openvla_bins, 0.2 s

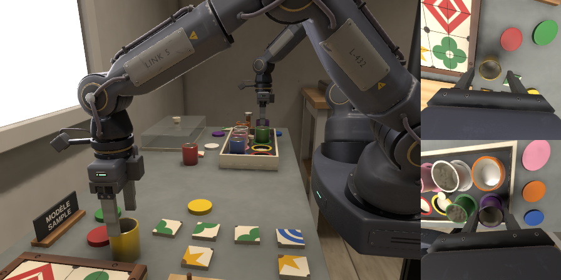R 212 -75 1175, 1 98 17, 15 -17 97, 53. L -161 139 527, 3 96 29, 7 -29 95, 74. Base. Camera 366, -3 -96 -29

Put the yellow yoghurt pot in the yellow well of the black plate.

129 130 132 130 128 128 117 129 140 131 128 128 128 172 128 128 128
